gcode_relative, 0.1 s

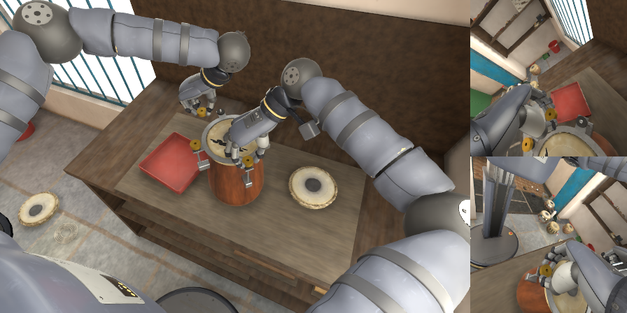R 469 -66 300, 0 0 -100, -60 80 0, 20, tips 16 28 124, 25 63 125, 6 63 125, -10 43 56, -22 42 51. L 561 110 314, 1 0 -100, 10 -99 0, 19, tips 15 -29 124, 24 -62 125, 6 -63 125, -11 -43 56, -22 -42 51. Base. Camera 143 -209 789, 53 29 -80, 43 -90 -4

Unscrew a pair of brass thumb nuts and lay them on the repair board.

T1 G91 G1 X0.0 Y0.0 Z0.0 A0.0 B0.0 C0.0 S5.2
T2 G91 G1 X-21.8 Y10.0 Z-8.4 A0.0 B-0.1 C-3.8 S4.2
